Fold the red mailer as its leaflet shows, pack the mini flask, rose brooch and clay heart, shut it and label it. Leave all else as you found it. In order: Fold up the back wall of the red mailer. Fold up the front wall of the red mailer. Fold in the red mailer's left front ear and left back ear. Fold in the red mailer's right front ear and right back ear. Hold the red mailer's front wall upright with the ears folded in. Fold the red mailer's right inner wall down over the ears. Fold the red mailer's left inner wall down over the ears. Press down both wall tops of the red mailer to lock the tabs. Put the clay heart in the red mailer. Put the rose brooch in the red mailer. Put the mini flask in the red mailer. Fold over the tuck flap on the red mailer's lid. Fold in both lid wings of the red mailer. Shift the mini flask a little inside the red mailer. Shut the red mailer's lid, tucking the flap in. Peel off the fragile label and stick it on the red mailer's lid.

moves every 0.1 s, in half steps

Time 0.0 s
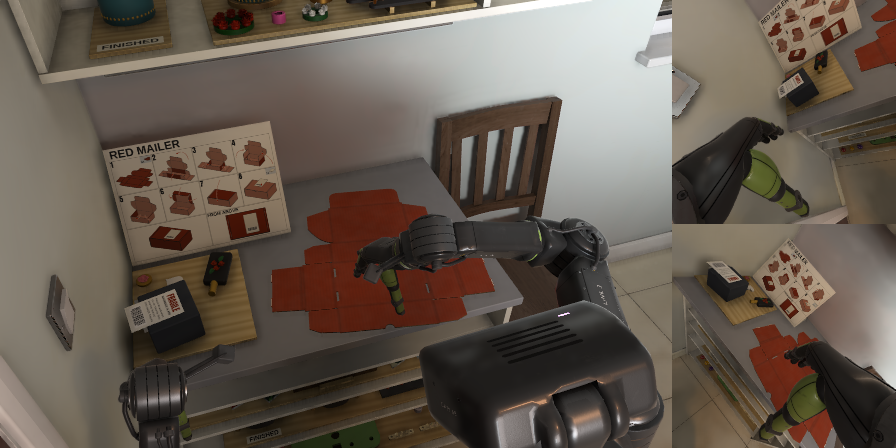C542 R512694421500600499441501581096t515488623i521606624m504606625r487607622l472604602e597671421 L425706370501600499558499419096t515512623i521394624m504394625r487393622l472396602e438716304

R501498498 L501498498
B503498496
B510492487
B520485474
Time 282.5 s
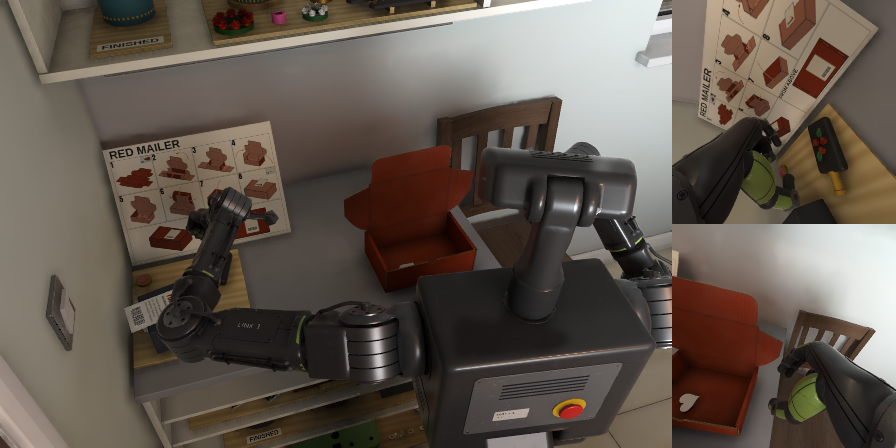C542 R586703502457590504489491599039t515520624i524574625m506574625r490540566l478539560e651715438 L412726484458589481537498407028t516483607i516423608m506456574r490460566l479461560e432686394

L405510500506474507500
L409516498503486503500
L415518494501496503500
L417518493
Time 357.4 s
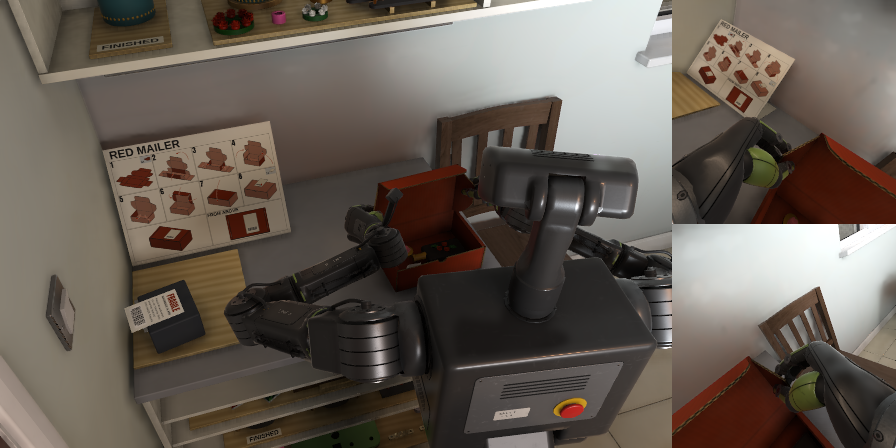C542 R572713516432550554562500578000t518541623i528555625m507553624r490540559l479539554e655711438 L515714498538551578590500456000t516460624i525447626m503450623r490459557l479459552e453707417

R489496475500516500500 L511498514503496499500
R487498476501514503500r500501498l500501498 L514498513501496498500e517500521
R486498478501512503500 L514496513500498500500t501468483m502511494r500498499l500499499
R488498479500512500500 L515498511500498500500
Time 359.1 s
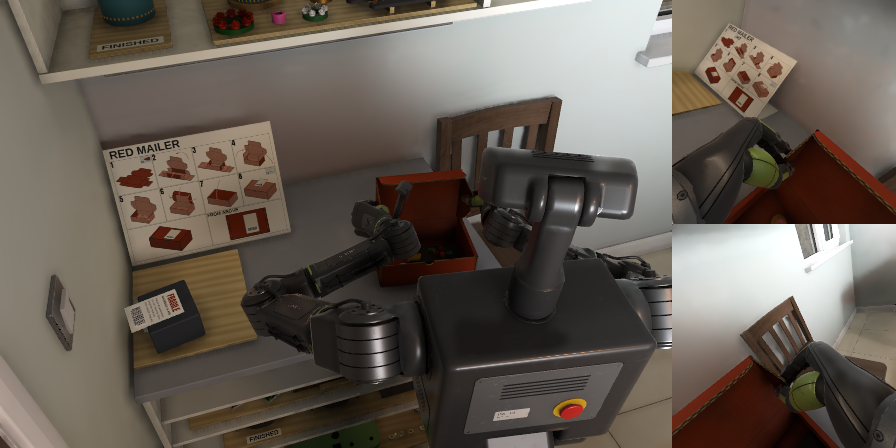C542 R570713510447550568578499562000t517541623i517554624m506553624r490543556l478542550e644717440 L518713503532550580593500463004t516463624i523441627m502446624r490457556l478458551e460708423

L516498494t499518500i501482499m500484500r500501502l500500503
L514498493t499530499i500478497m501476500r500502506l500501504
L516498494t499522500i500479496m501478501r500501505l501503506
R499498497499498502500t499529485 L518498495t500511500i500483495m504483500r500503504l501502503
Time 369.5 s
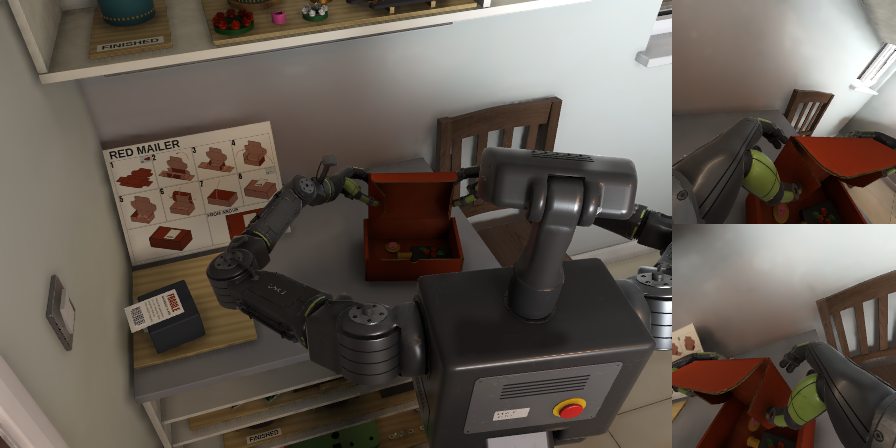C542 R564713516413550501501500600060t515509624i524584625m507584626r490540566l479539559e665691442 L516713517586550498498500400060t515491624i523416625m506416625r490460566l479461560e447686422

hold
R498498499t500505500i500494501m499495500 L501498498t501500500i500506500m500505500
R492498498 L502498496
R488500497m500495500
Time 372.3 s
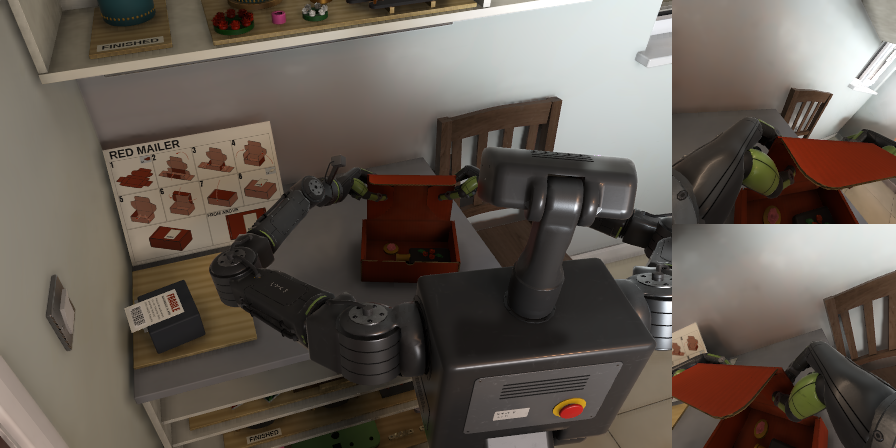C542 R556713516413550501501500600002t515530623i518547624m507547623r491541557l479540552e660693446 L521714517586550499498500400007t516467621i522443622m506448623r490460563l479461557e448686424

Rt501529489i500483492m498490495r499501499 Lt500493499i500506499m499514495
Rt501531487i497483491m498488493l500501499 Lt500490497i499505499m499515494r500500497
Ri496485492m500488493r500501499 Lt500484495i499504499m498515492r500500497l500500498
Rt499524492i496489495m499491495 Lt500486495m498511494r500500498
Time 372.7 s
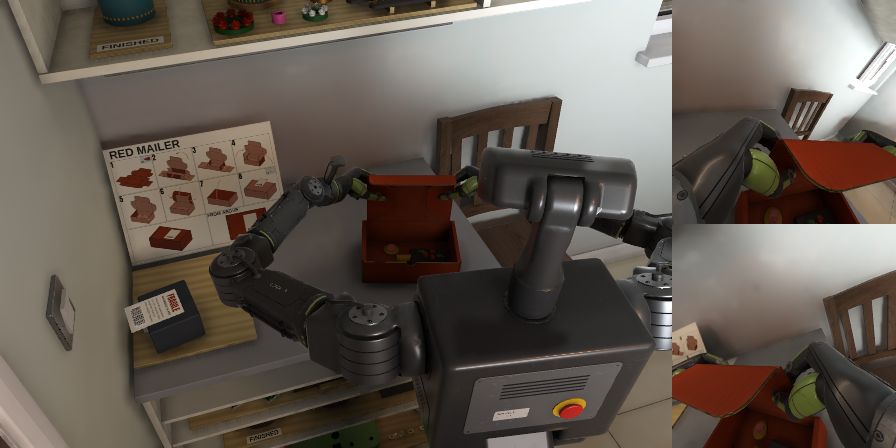C542 R556713516413550501501500600001t516530623i523546624m506547624r490542556l478541551e660693446 L521714517586550499499500400005t516470623i522449621m507451624r490460560l479460554e448686423

Rt499509498i498496499m499497498 Lt500495499i501500500m500503498r500500501l501500500
Rt500499500i499501500m499501500r500499501l500499501 Lt501501500i501498500m502499500l500500501
Rt499497500i498504501m497503500 Lt501503500i501495500m503497500
R499500497500502500500t500496499i499504500m499505500 L501500498500502500500t501505500i500494501m501495500l500500501
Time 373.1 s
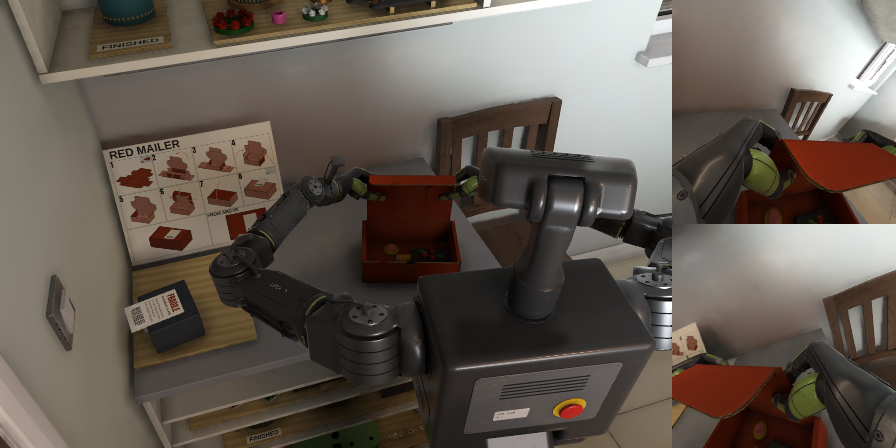C542 R556713516413550501501500600005t516528624i523547625m506548624r490542557l478541552e660693446 L521714517586550499498500400008t516471623i522448621m507449624r491460560l479460554e448686423

Rt499485500i501528501m499522501r500499504l500500502 Lt500518501i501479503m502473500r500500502l500500502
Rt500472499i502542497m500533501l501499505 Lt500529500i501470504m501461500r500499504
R505496498t500466498i500543495m500528501 L494496499t500530500i501473503m500469501
R512496497t500470496i499523498m501522500r500500505l500500503 L487496499t500527497i500482501m498484500r499500503l500500502
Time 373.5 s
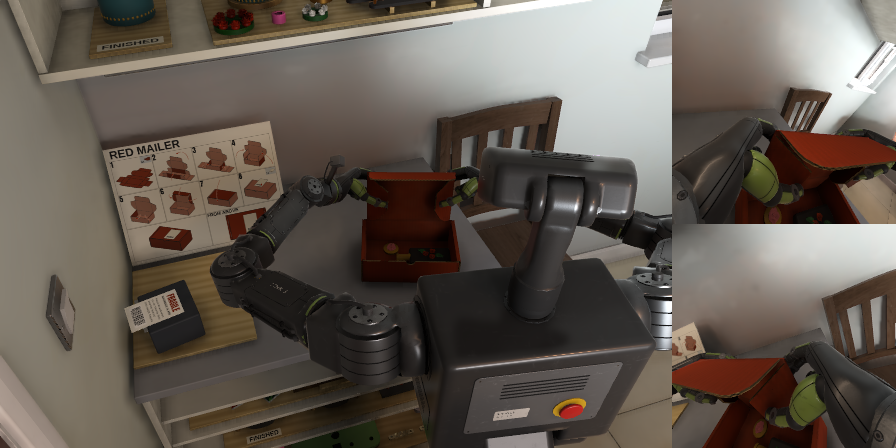C542 R557713516413550502502501600065t515501624i524584624m505578625r490541561l479540556e660694445 L520714517586550498497500400067t516498624i523419626m508414625r491459564l479460556e448686424

R515496496t502483497i499506501l500500502 L485498500500502500500t501517497i500492500
R514498498500502500500t502502501i500497502r500500504 L485498500t501504499r500500502l500500502
R514498498t502510503i501497501l500500502 L485498500t500491502r500500501l500500502
R514498498t500512503 L484498497t500486503
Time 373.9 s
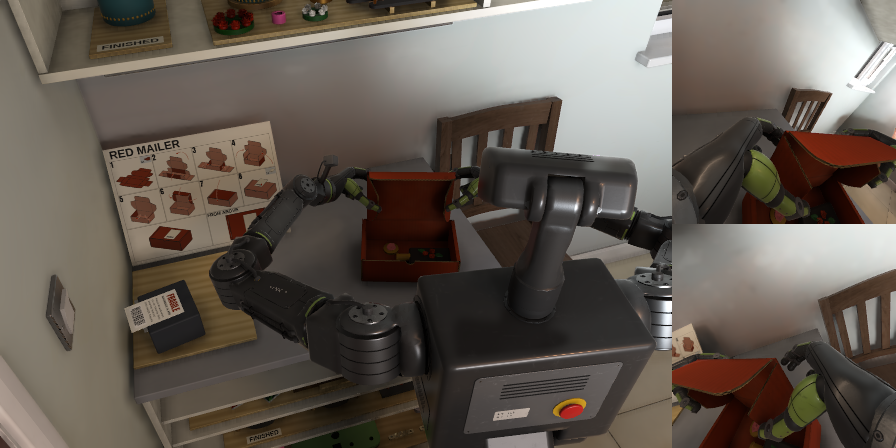C542 R560713516413550502503500600083t517491623i523590625m506589625r490540565l478540558e662693444 L517714517586550497496500400085t516511622i523411626m507410625r490460566l478460558e448687423

R514498498t498508501r500500501l500500501 L483496499t499487503
R514498498500502500500 L485498500t499490502l501501501
R514498498t499501500 L487498500500502500500t498493501
R514498498l501499501 L485498500
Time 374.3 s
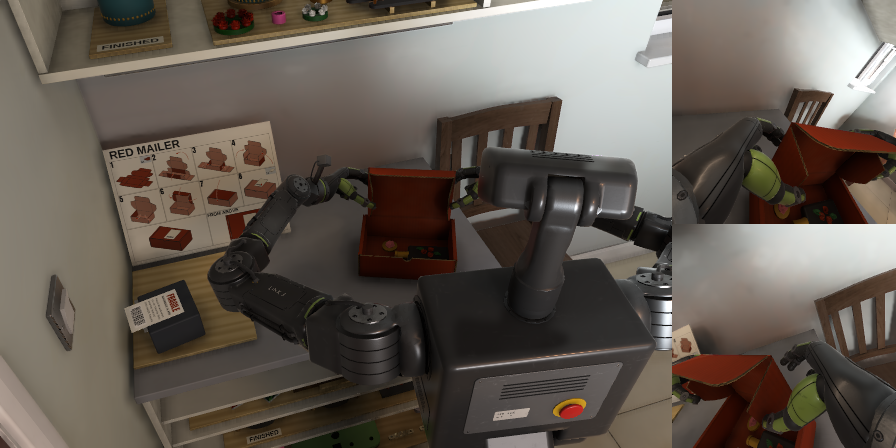C542 R563713516413550503504501600075t515499624i524589625m506589625r490540566l478540559e664692442 L513714518587550496496500400072t516498625i523411626m507410625r490460566l479461560e448688422

R514498498 L485498500
R514498498t500503500 L485498500
R514498498502502501500t500506500 L487498500500502500500t500500499
R516498499 L482498501
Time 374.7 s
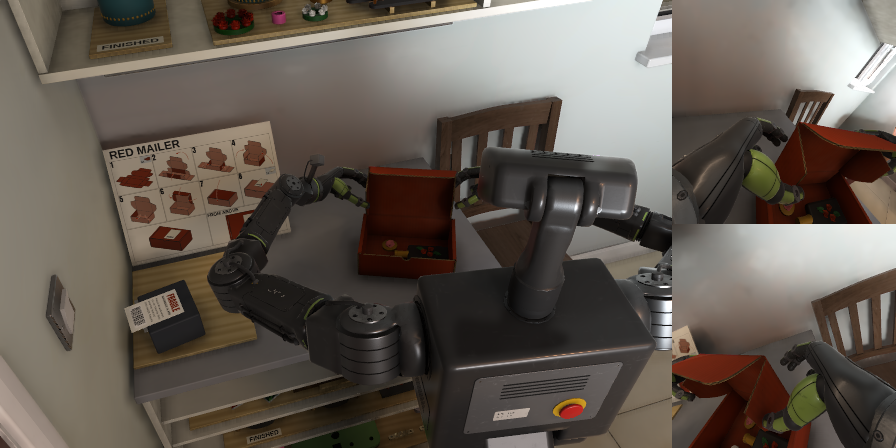C542 R566713516413550504505500600073t515501624i524589625m506589625r490540566l479539560e666692441 L509714518587550496495500400070t515496625i523411626m507410625r490460566l479461560e448688422

R526496492 L473494496t500501500
R538492484 L460490491t500502500e489492491
R542488480 L454488485500498500500e484488486
R545484479500502500500 L451486482500494500500t500498500
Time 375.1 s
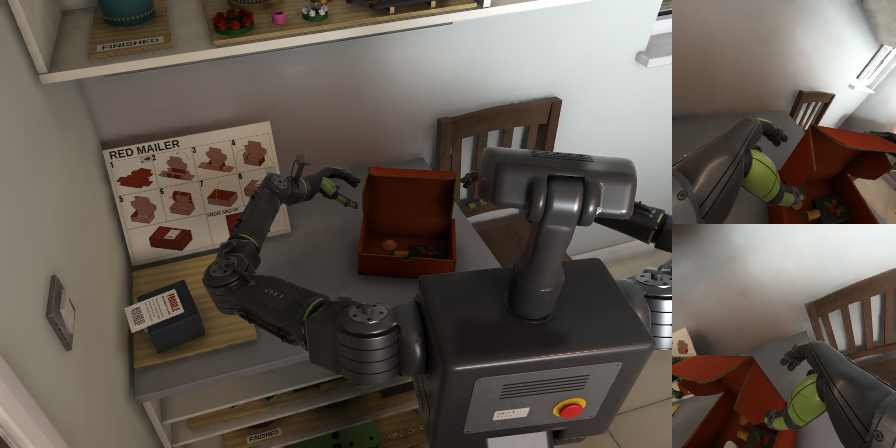C542 R573712514413550504505500600070t515504624i524589625m506589625r490540566l479539560e672689436 L501712517587550496496500400072t515498624i523411626m507410625r490460566l479461560e445687420

R548476472500506500500 L451484468500486500500
R552468464500508500500 L449484452500478500500
R552460460500510500500 L450482442500470500500
R548456458500512500500 L453480439500468500500
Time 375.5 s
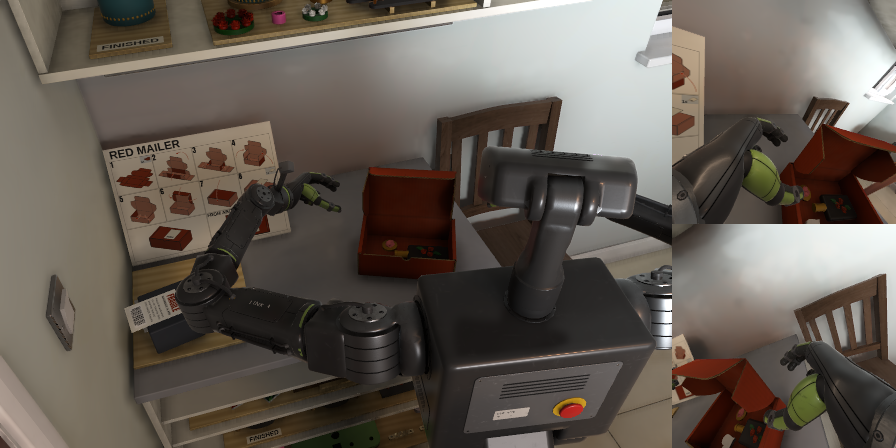C542 R585706507414550510511500599070t515504624i524589625m506589625r490540566l479539560e681685426 L490709508586550510512499401070t515496624i523411626m507410625r490460566l479461560e435683405

R544460463500512500500 L460480444503472499500
R537468473500510500500 L467484452501476498500
R520482485 L482492472500486500500
hold
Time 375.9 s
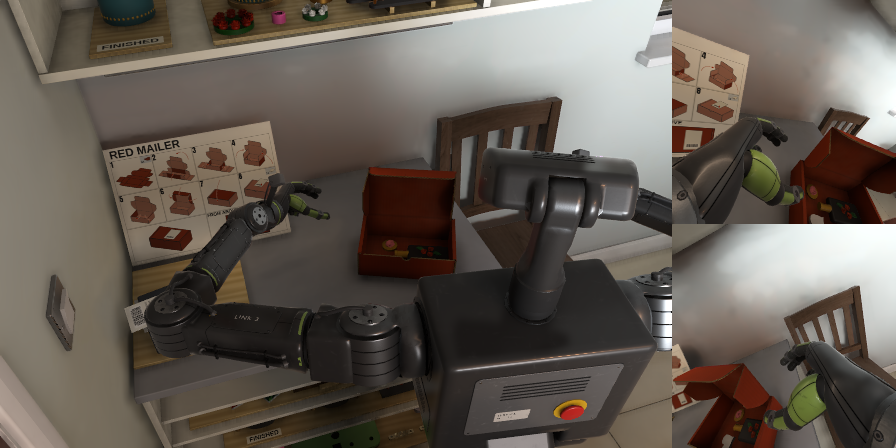C542 R592699501415550516519500598070t515504624i524589625m506589625r490540566l479539560e686680419 L483706499583550526530500404070t515496624i523411626m507410625r490460566l479461560e429677390

R500498500500500500500
hold
hold
L525504485499506517500
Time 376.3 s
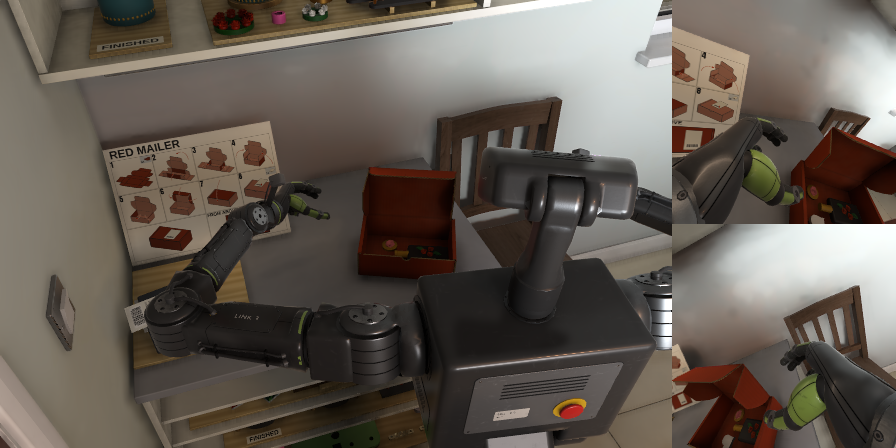C542 R592699502415550516519500598070t515504624i524589625m506589625r490540566l479539560e686680418 L483707500583550525529500404070t515496624i523411626m507410625r490460566l479461560e429677391

L550512472498512534500
L563512468497514540500
L566516467495516544500e504478524
L570518468496516547500e507482532
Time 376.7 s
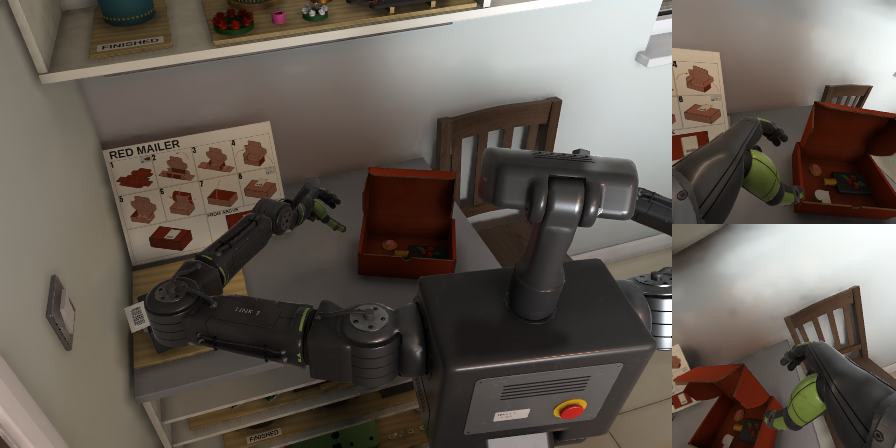C542 R592699501415550516519500598070t515504624i524589625m506589625r490540566l479539560e686680418 L493710493570569517520504402070t515496624i523411626m507410625r490460566l479461560e430672394

L573518470499516546500e513490543
L582518474501514545500
L591518480505514542500
L591516489507512536500
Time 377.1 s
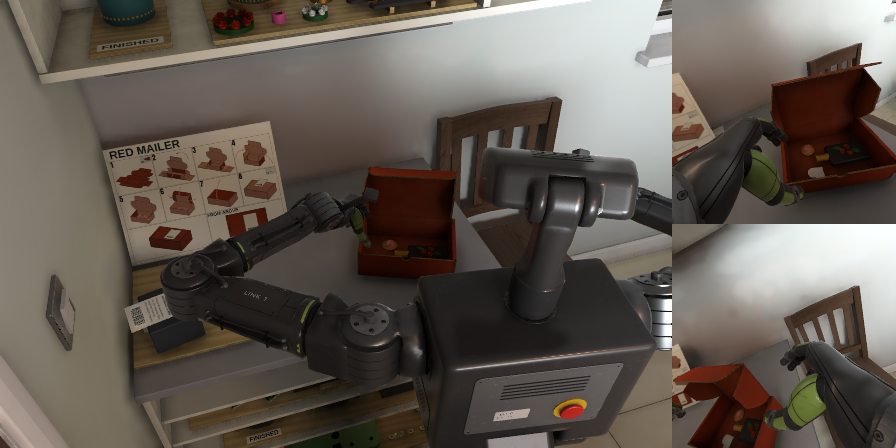C542 R592699501415550516519500598070t515504624i524589625m506589625r490540566l479539560e686680419 L512716487541591510504509401070t515496624i523411626m507410625r490460566l479461560e435671407

L590514495508508530500
L589514499509508528500e562502590
L588514501510508527500e568500586
L587516503509508524500e578502584
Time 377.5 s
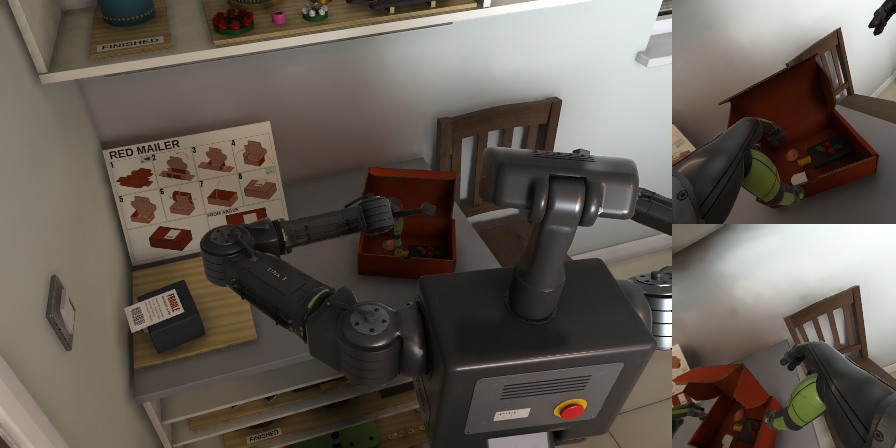C542 R592699501415550516519500598070t515504624i524589625m506589625r490540566l479539560e686680418 L531720487520597515495516401070t515496624i523411626m507410625r490460566l479461560e448672426

Re499498502 L580520508507506523500e581502577
L566528519503504517500
L550528534499502511500
L533540539493502506500
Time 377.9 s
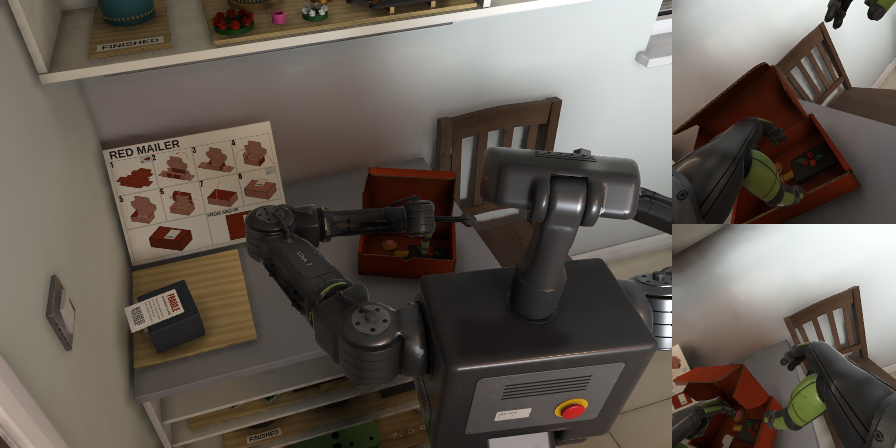C542 R593699501415550516519500598070t515504624i524589625m506589625r490540566l479539560e686680418 L544725490509598517490518402070t515496624i523411626m507410625r490460566l479461560e464674439

L521538540491502500500
L511542529489500499500
L504546515488500501500
L501546507488500501500e518512508
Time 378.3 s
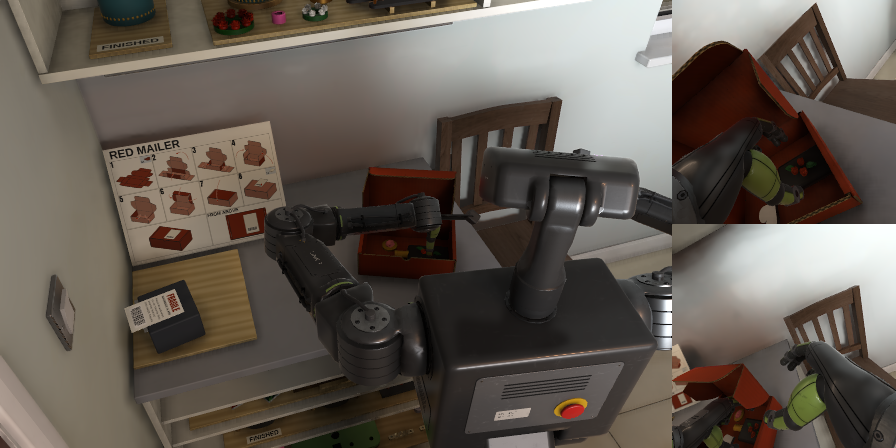C542 R592699501415550516519500598070t515504624i524589625m506589625r490540566l479539560e686680419 L549736498506599508489509401070t515496624i523411626m507410625r490460566l479461560e471678443

L499544502488500501500
L500524500493500501500
hold
hold
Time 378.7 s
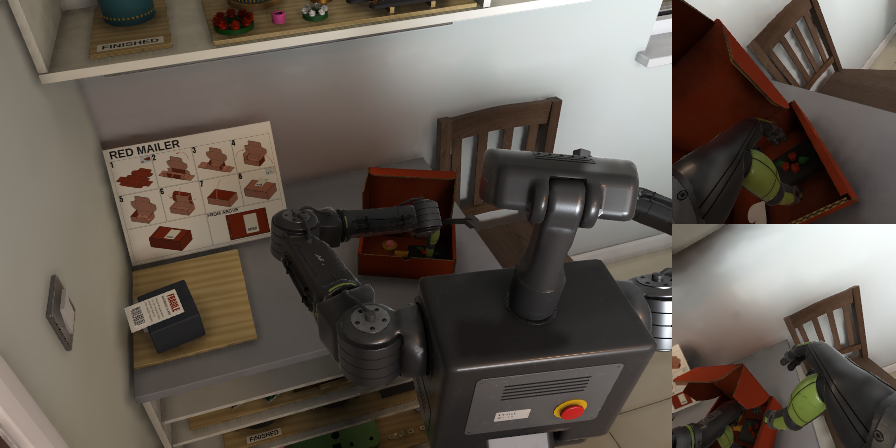C542 R592699501415550516519500598070t515504624i524589625m506589625r490540566l479539560e686680419 L549743499505600502489503401070t515496624i523411626m507410625r490460566l479461560e473680444

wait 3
L496498498
hold
L496498498
hold
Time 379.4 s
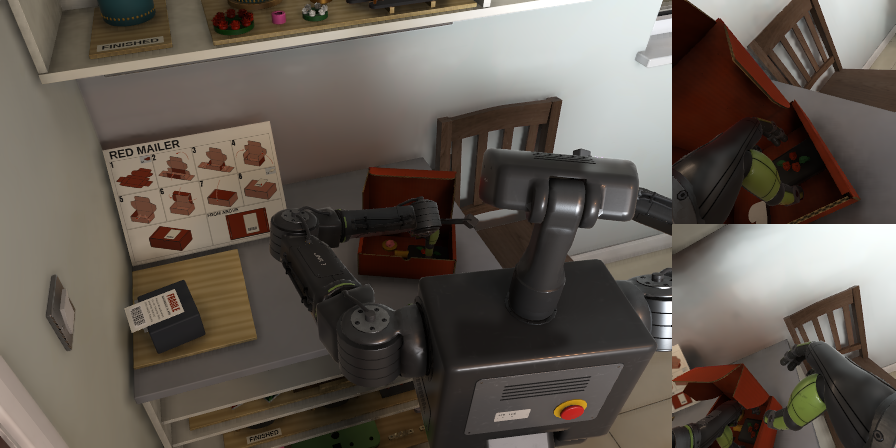C542 R593699501415550516519500598070t515504624i524589625m506589625r490540566l479539560e686680419 L549743499505600502489503401070t515496624i523411626m507410625r490460566l479461560e473680443

hold
L498510499
L498520499
L499526497
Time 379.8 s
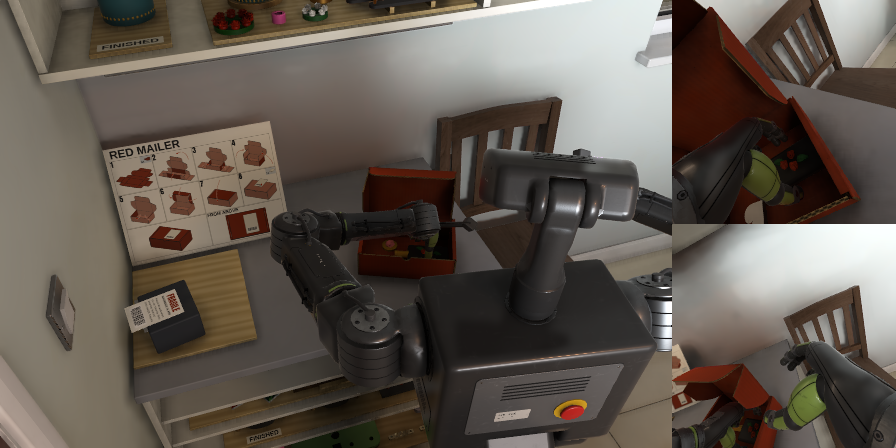C542 R593699501415550516519500598070t515504624i524589625m506589625r490540566l479539560e686680419 L549746499505600502489503401070t515496624i523411626m507410625r490460566l479461560e473681443

L499524497
L499514497
hold
hold
hold
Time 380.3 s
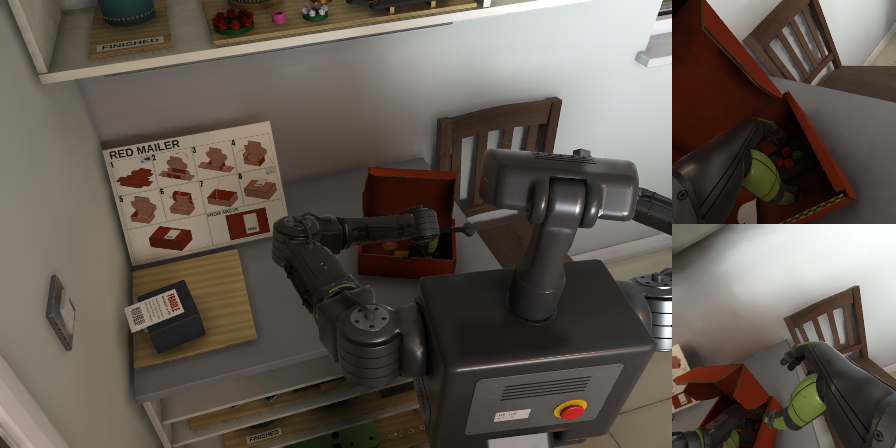C542 R592699501415550516519500598070t515504624i524589625m506589625r490540566l479539560e686680419 L549749499505600502489503401070t515496624i523411626m507410625r490460566l479461560e473683443

Lt500489500i500511500m500512500
hold
Lt500489500i500511500m500512500
Lt500502500i500497500m500501500
Lt501491499i500504499m500504499r500500499l500500499
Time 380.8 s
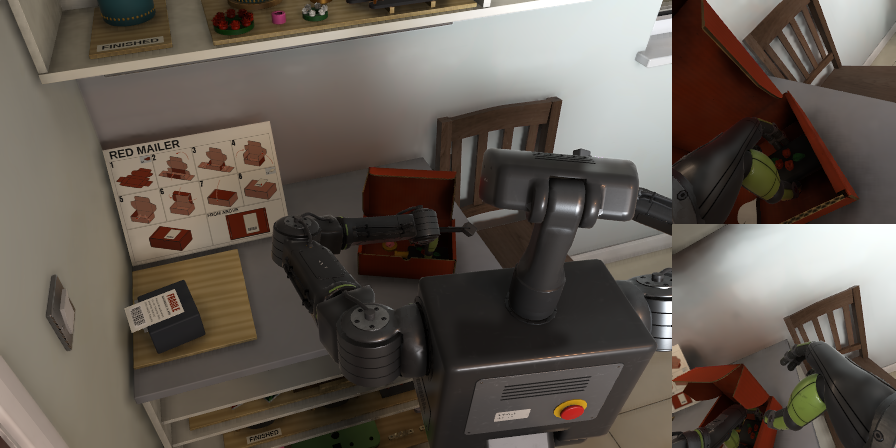C542 R592699501415550516519500598070t515504624i524589625m506589625r490540566l479539560e686680419 L549749499505600502489503401056t515490625i524419626m507420625r490460566l479461560e473683443

Lt502479497i499510499m499508498r500500497l500500497
Lt502470494i499515498m499513497
Lr500500497l501500497
Lt502470494i499517497m500516496r500500497l501499497
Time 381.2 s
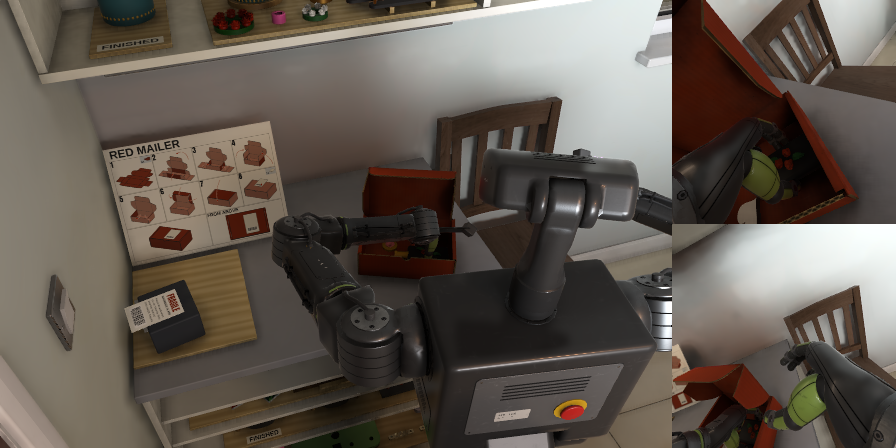C542 R592699501415550516519500598070t515504624i524589625m506589625r490540566l479539560e686680419 L549749499505600502489503401052t515487624i524420625m506420625r490460563l479461556e473683443

Lt502471494
Lr500500497l500500498
Li499516498r500500497l500500498
hold
hold
